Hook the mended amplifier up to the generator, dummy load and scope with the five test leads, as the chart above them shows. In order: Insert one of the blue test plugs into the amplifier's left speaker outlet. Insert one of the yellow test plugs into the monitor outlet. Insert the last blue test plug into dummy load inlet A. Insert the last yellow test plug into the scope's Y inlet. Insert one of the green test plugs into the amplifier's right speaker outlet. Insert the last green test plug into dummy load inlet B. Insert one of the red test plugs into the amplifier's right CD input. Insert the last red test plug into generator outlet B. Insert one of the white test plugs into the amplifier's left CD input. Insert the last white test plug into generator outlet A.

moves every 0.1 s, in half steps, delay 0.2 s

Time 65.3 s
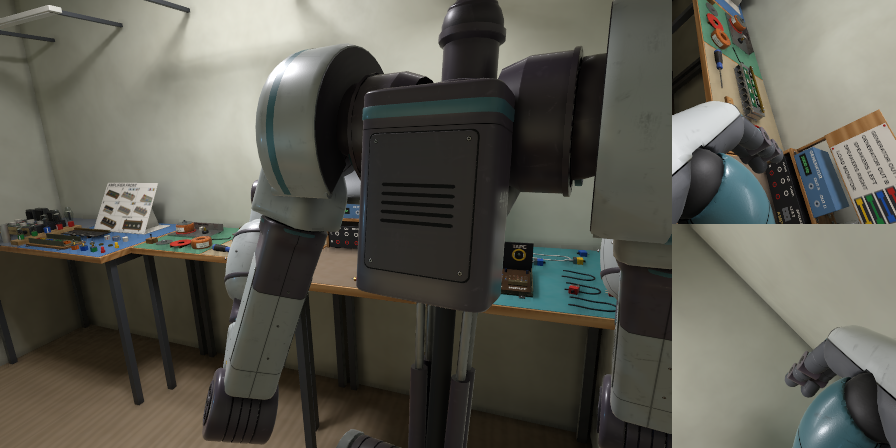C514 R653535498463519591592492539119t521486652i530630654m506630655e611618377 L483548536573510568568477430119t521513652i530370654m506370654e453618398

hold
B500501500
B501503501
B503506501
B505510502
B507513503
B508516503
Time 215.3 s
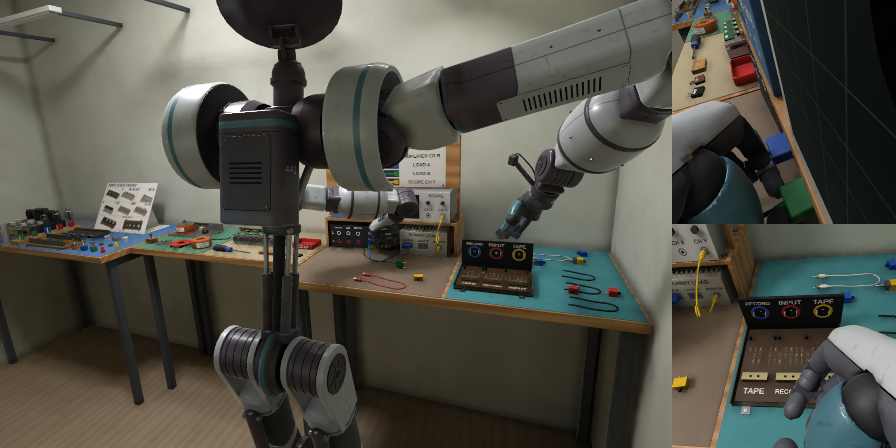C514 R609586513441581508553531579010t524537633i526580635m509554593e626477389 L544627648513594531592500460002t524457633i526424635m509445580e455559590

L497498492515500492500t499508502i498492503m500501505e479504504
L497502494521498491500t500503501i500497501m500500503e477508503
L498500498524498489500
L498502498521500491500i500501500
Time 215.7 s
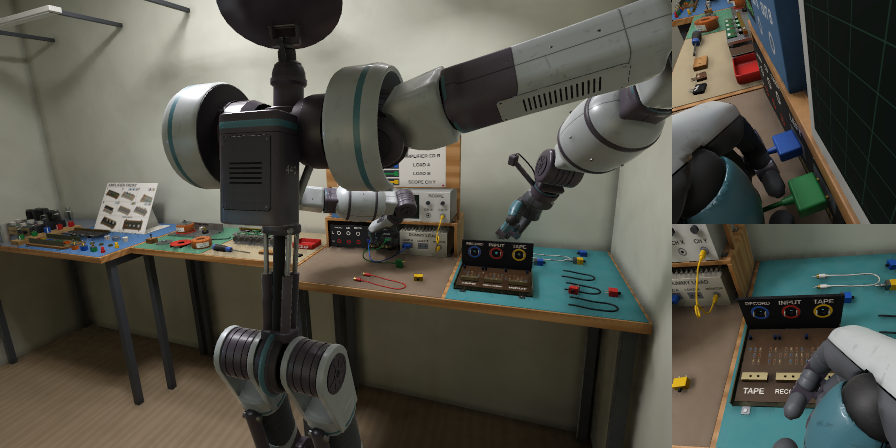C514 R609586513441581508553531579010t524537633i526580635m509554593e626477389 L543627647516592536592499460006t524461633i526422635m509446591e452560590

L500500498517500492500
hold
L500500500504500499500
hold
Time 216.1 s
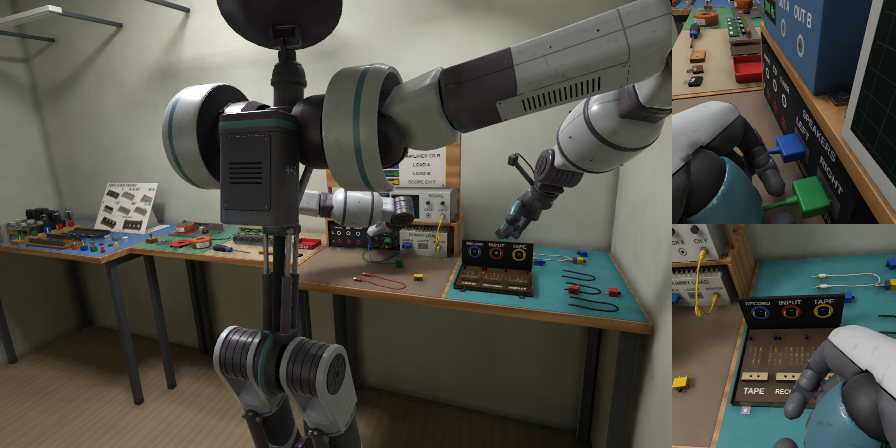C514 R609586513441581508553531579010t524537633i526580635m509554593e626477389 L543627647522584549592499461007t524462633i526422636m509446593e448563590

hold
hold
hold
hold
L500498502
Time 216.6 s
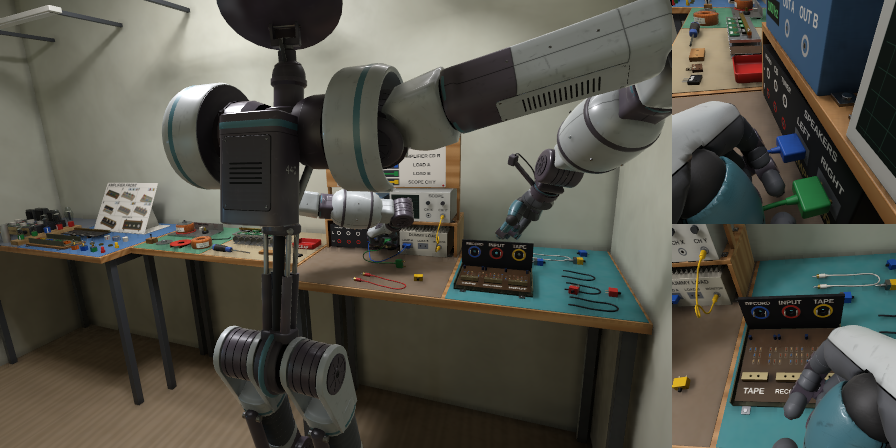C514 R609586513441581508553531579010t524537633i526580635m509554593e626477389 L543627647523583551592499461007t524462633i526422636m509446593e448563590

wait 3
Lt500497500i501504500
L500500502t500495500i501505500
L502500502i501505500
Li500505500
L502500502t499497500i500505500
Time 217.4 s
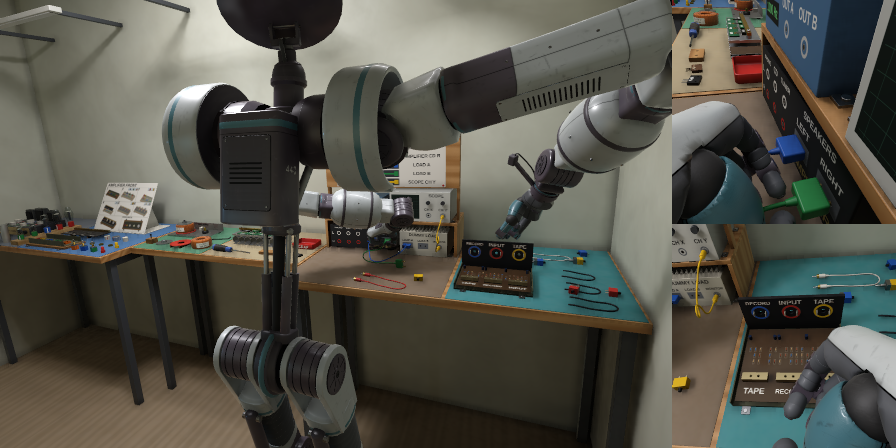C514 R609586513441581508553531579010t524537633i526580635m509554593e626477389 L543627647523583551592499461003t524459633i527425636m509446593e448563590

L501500506t500497500i501505500
L503500510t500496500i501505500
L505498511t500496500i500505499
L504498515t501496498i501505497m500500499
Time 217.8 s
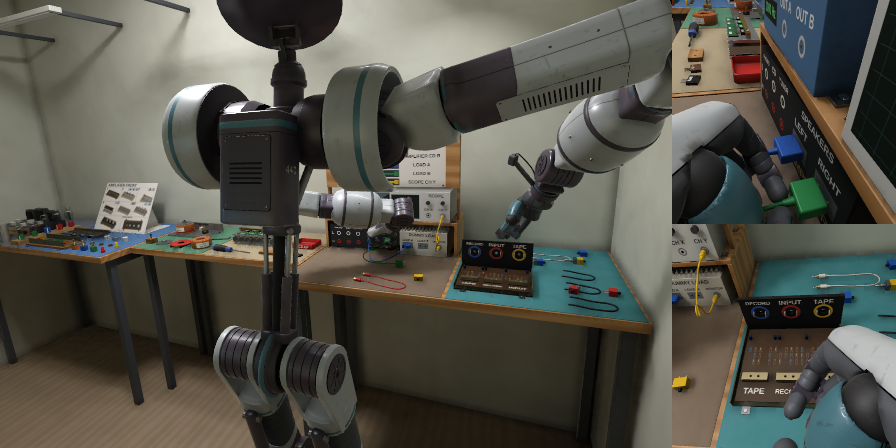C514 R609586513441581508553531579010t524537633i526580635m509554593e626477389 L544627648523583551592499461000t524455633i527431636m509446593e448563590

L506500517t503487493i503514492m500500497
L508500519t504479488i505521486m500501496
L509498523t504477487i505523485m500500496
L511498528m500500496
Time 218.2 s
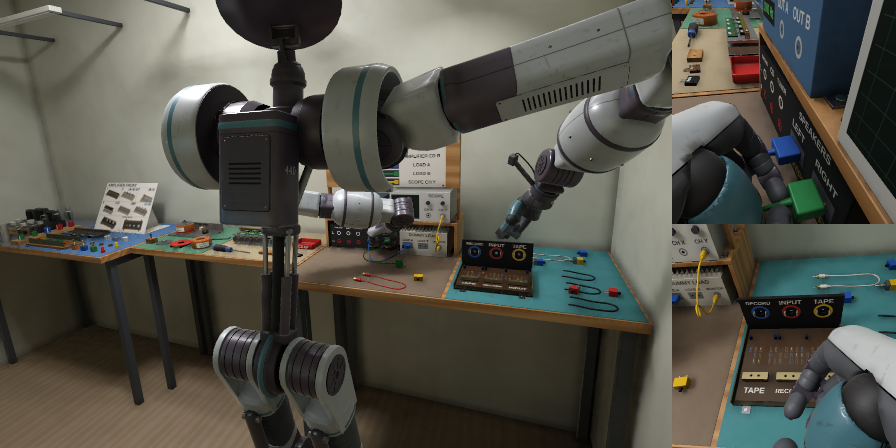C514 R608586513442581508553531579010t524537633i526580635m509554593e626477389 L544627648522583551592499461000t523454633i527432636m509446592e449563590

L510496529i505522486m500500496e514484502
L512496534m500500496e514482504
L513496538m500500496
R503504506 L501506504500500500500m500500496
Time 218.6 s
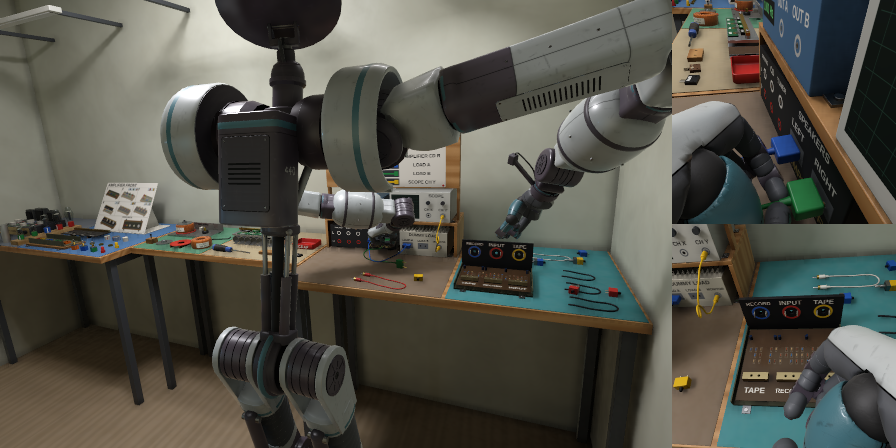C514 R608586512442581508553531579010t524537633i526580635m509554593e626476389 L544627648522583551592499461000t523452632i528433635m509446587e450563590

hold
L503506506496502501500i505522485m500500497
hold
Lt506482490m500499498
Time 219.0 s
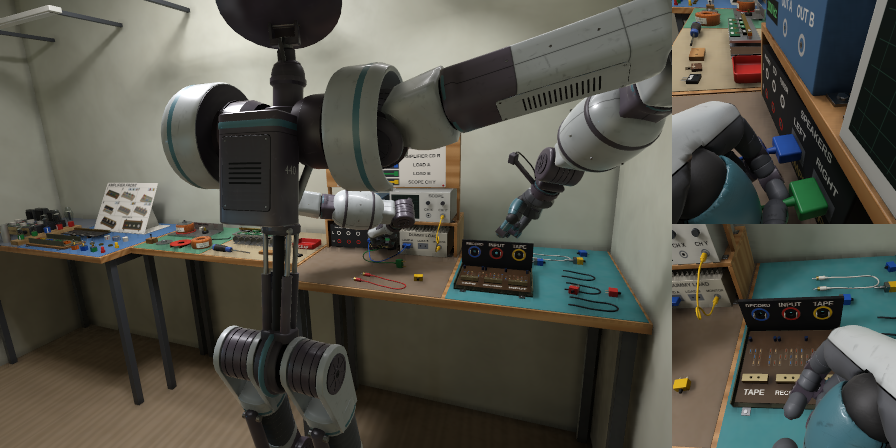C514 R609585513442581508553531579010t524537633i526580635m509554593e626476389 L544627648522582552592500462000t522449630i528435635m509446582e450563589

hold
Lt505484492i504518488
L503500506t504498500i501503496m500500505
L501500504t503515503i498483500m500499509
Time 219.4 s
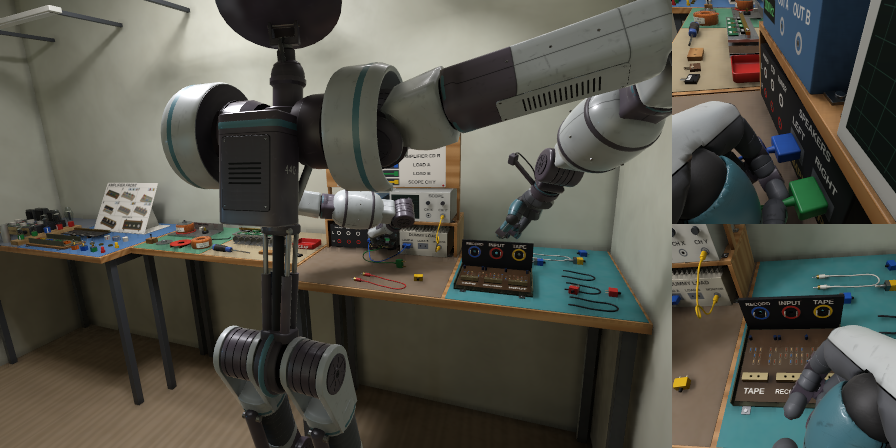C514 R608586513441581508553531579010t524537633i526580635m509554593e626477389 L544627648522583551592499461000t522449630i528435634m509445580e450563589

Lt502524503i497475500m500501512
Lt502524503i497475501m500501509
Li498487501m500501506
L498496500t500505500m499500504
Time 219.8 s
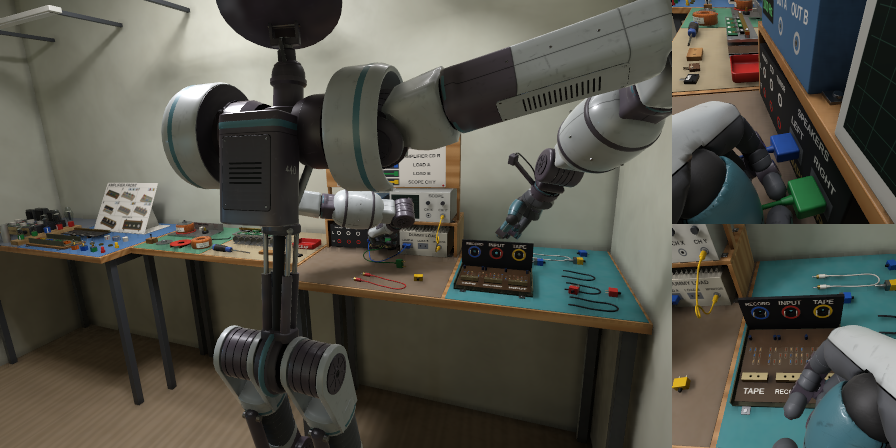C514 R609586513441581508553531579010t524537633i526580635m509554593e626477389 L544627649522583551592499461007t524461633i526422634m509445588e450563590

L495490495t500499500
L490482487500504500500t500498499
L485472476500514502500m500499501
L482466468500528502500m500499499e437478522
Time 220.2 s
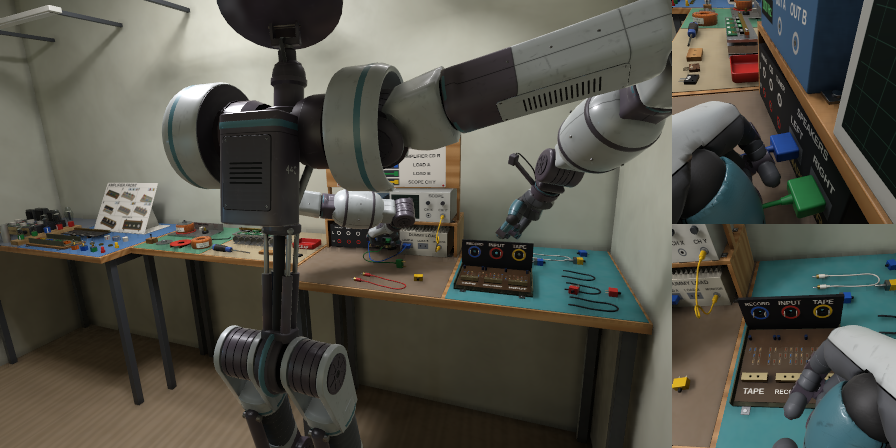C514 R609586513441581508553531579010t524537633i526580635m509554593e626477389 L544627648522583551592499461025t524474634i525411635m508446594e449563590

L478460465500542500500i500501500e414468528
L476460463500552500500e398464528
L478462463498558500500e392460523
L483468462498560500500e397456518
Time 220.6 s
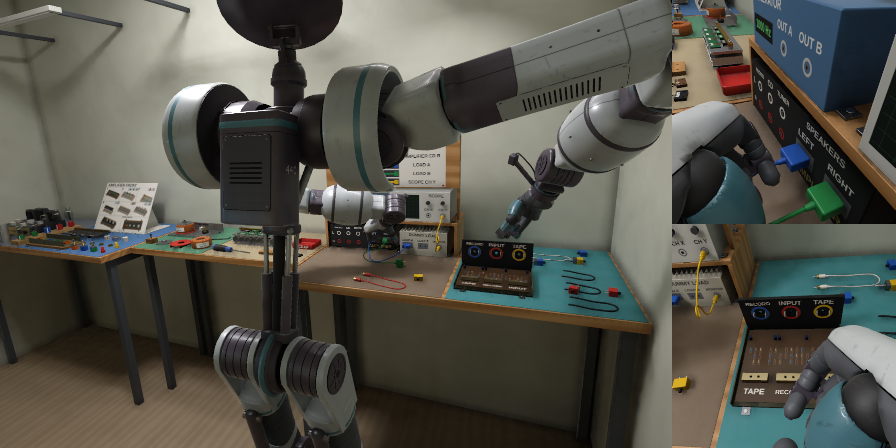C514 R609586513441581508553531579010t524537633i526580635m509554593e626477389 L541620642530583546583501444025t524473633i525409635m508445594e437559594

L490470463498560500500e404456512
L497480461498562500500e412460507
L505488460498562500500e423464503
L513492463498562498500e436466500
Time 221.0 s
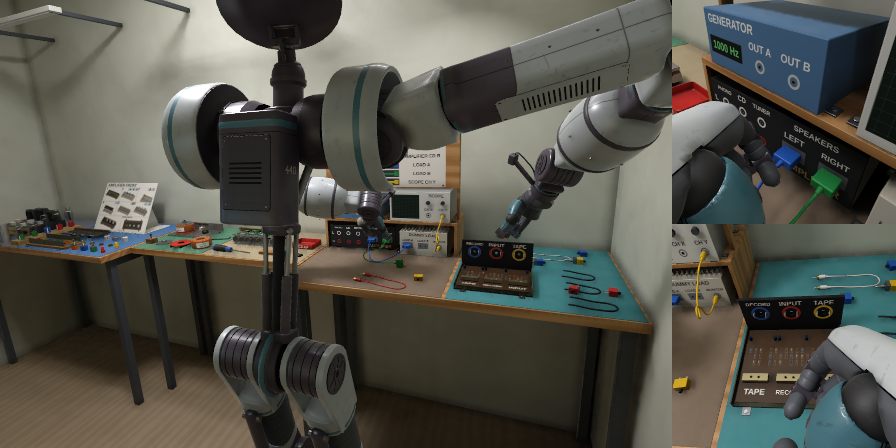C514 R609586513441581508553531579010t524537633i526580635m509554593e626477389 L538613633546584529552501415025t524473633i525410635m508445594e416550598

L519498464498562498500e448468500
L523504462498562500500e462470501
L529506463498562500500e475470505
R500500500 L533512464498562498500e489468509
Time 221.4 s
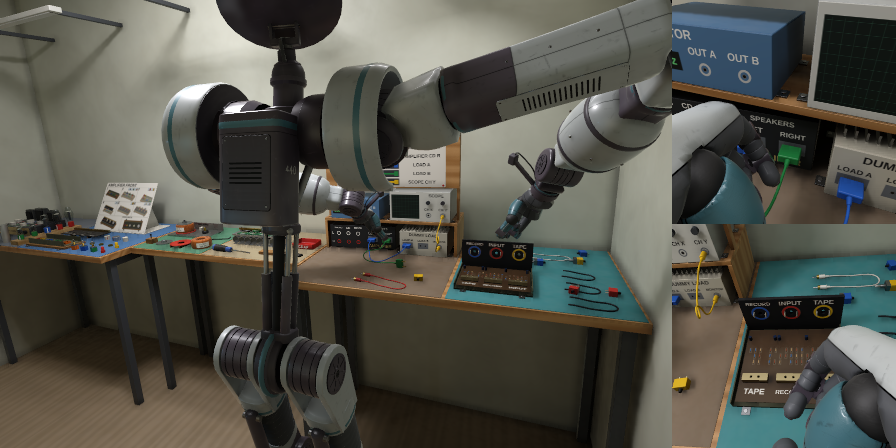C514 R609586513441581508553531579010t524537633i526580635m509554593e626477389 L541612624553585506510501401025t524473633i525410635m508445594e403543598

L532516466498562498500e504462513
L532516468500558500500e520456515
L532520470500554500500e536452517
L530532471498544500500e546462516
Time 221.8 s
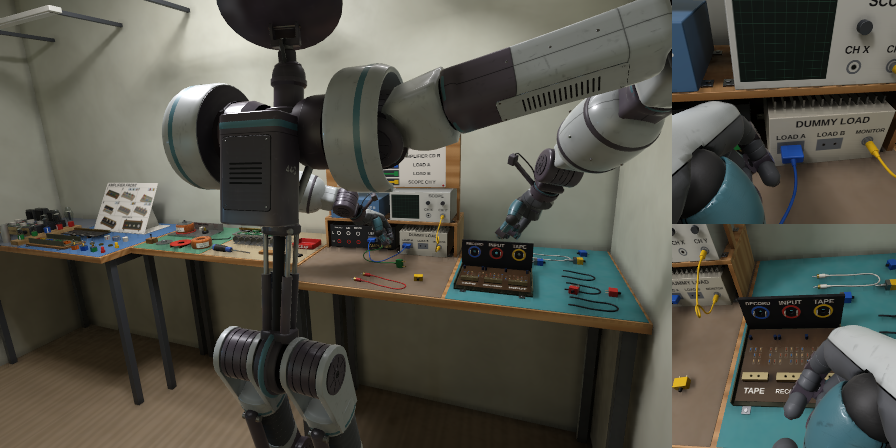C514 R608586513441581508553531579010t524537633i526580635m509554593e626476389 L547615614549585482466500406025t524473633i525410635m508445594e401536600

L525544477498530500500e545484512
L520554482498518500500e540508505
L515556492498510498500e532524500
L512548501500506498500
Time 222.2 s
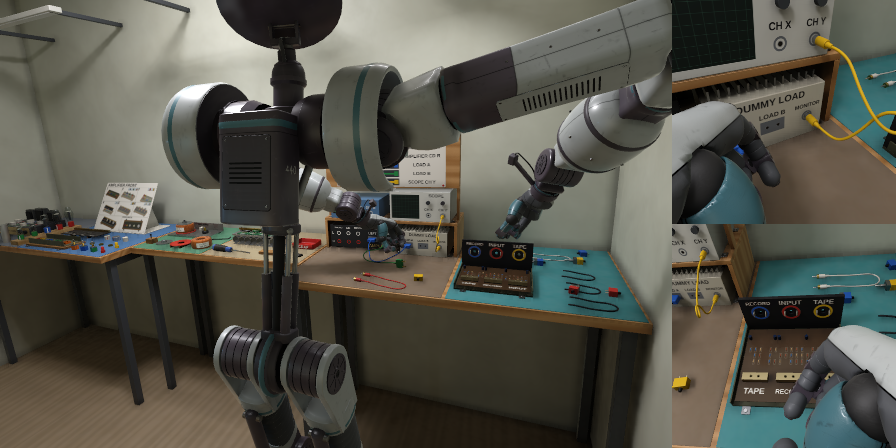C514 R609586513441581508553531579010t524537633i526580635m509554593e626477389 L553621608541585468438500422025t524473633i525410635m508445594e409529603

L511536507500502500500
L512518516
L514506518
L508498519
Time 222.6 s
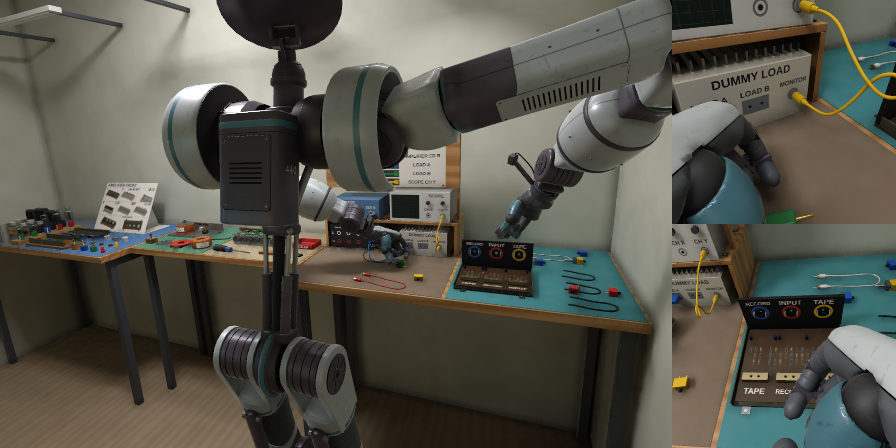C514 R608586513441581508553531579010t524537633i526580635m509554593e626476389 L555631607539585465434500425025t524473633i525410635m508445594e415533603

L494490519m501501499
L480482518
L466476514
L464476512
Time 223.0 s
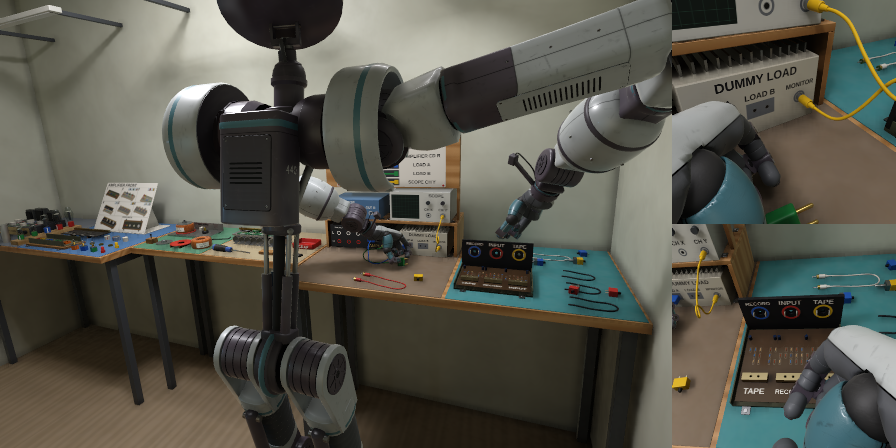C514 R609586513441581508553531579010t524537633i526580635m509554593e626476389 L557631611539585465434500425025t524473633i525410635m508445593e418531604

L473482507
L484490502
hold
L500498500
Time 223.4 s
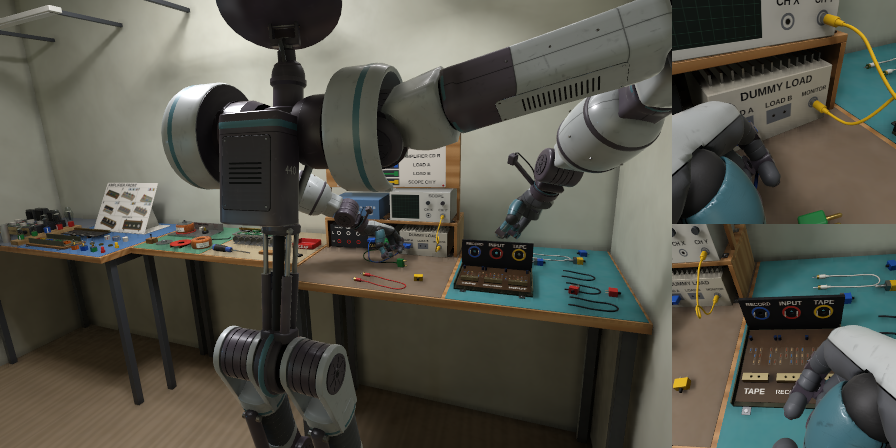C514 R608586513441581508553531579010t524537633i526580635m509554593e626476389 L550627614540585466434500425024t524473633i525410635m509446592e412526604

hold
hold
R493502511t500502500i500497500
R485508522502502500500t501504500i501495500
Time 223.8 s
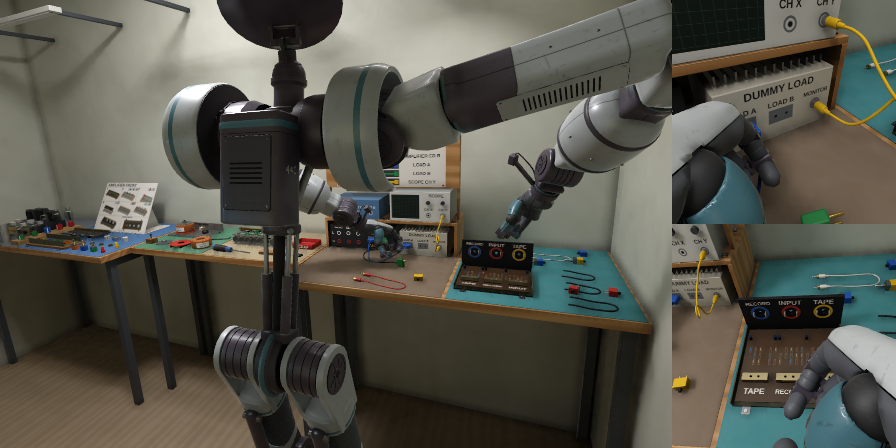C514 R609586513441581508553531579010t524537633i526580635m509554593e626476389 L549626614539585465434500425024t524473633i525410635m509446592e411525604

R473514543502506500500
R460520560502508502500t500503500i500495500
R448524576504510502500t500502500i500495500
R443528584504510500500t499502500
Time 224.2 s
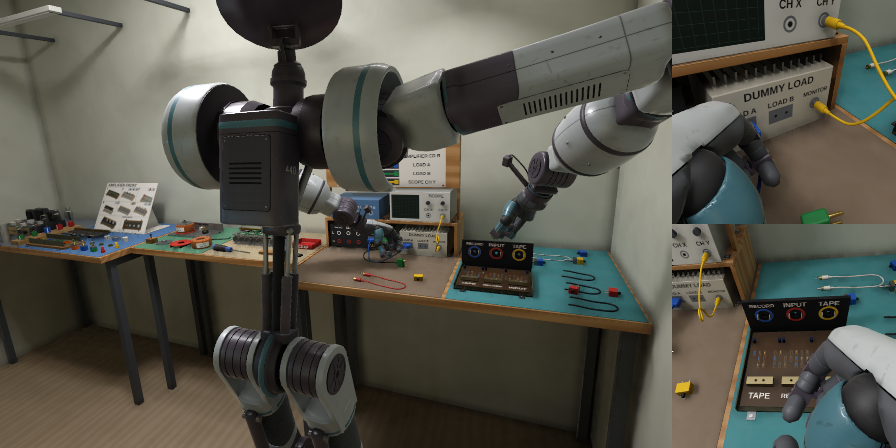C514 R605587518441581510555530578005t524540633i527575635m509554593e628481392 L549626614539585465434500425024t524473633i525410635m509446592e411525604

R439528589506510501500t500503500i500498500
R438528591506512501500t500504500
R438530591504512500500t501501499i501497499
R438530591504512500500t501507497i502491496m500500497
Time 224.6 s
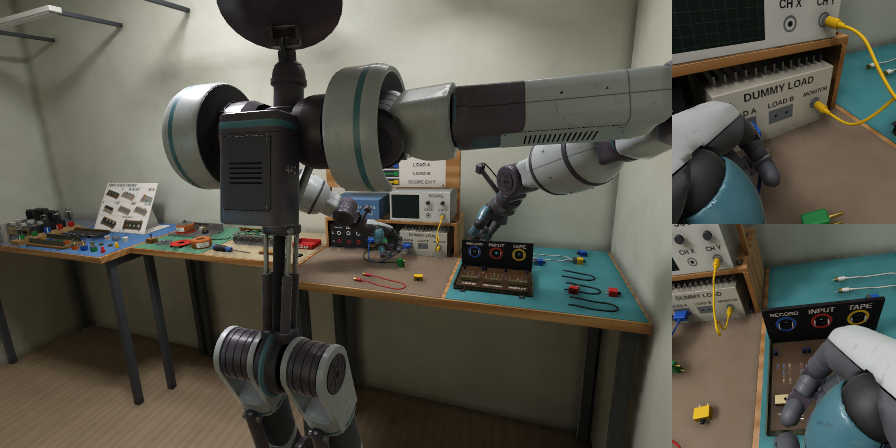C514 R594593536441579516559529575000t524542633i527571635m509554593e635505401 L549626614539585465434500425024t524473633i525410635m509446592e411525604

R439532589504512500500t500501500i500501500m500500501e492638580
R439534589506512501500i499503501m500500501e484628585
R439536587506510501500
R441540584504510500500
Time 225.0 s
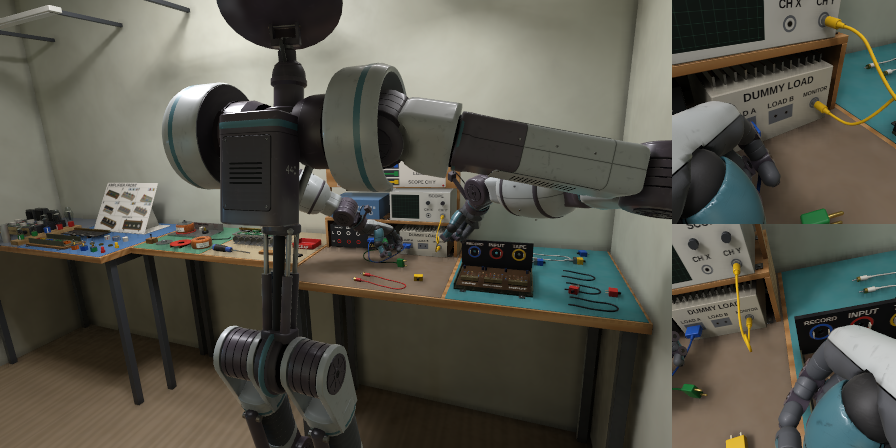C514 R581599555442578523566528570000t525547631i528566633m509554591e636537416 L549626614539585465434500425024t524473633i525410635m509446592e411525604

R446540578504510500500
R451542573504510500500
R454544565504510500500
R456544561504508499500 L500500500
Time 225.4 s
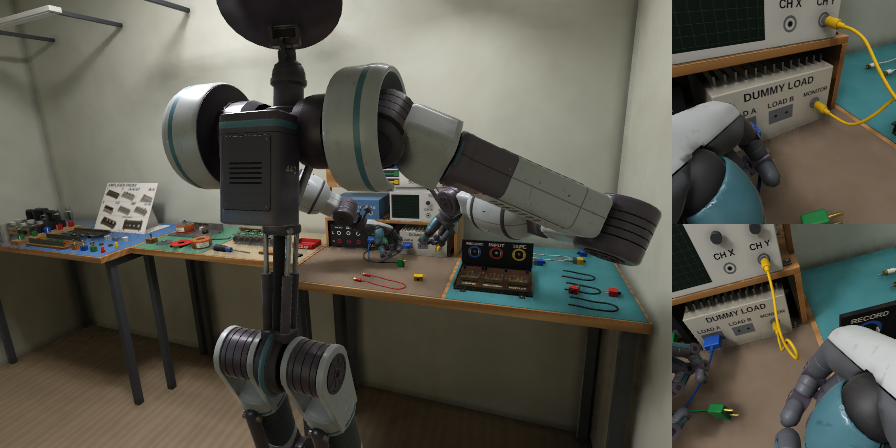C514 R569607574443576530570527566000t524546633i527570635m509554593e629561434 L549626614539585465434500425024t524473633i525410635m509446592e411525604

R459546557502508498500e459562557
R461546556502508500500e457556555
R466544550504508500500e458550545
R471536543504508500500
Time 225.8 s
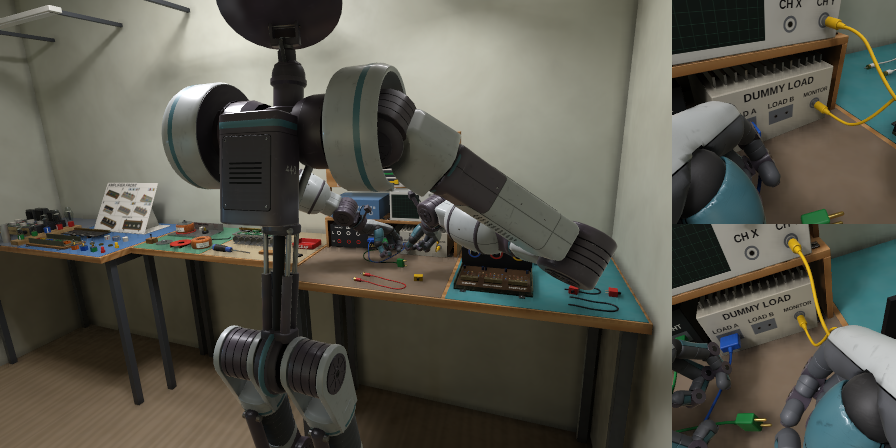C514 R560616588445575536574525562000t524546633i527570635m509554593e620577448 L549626614539585465434500425024t524473633i525410635m509446592e411525604

R478526530
R486518518
hold
R500504502
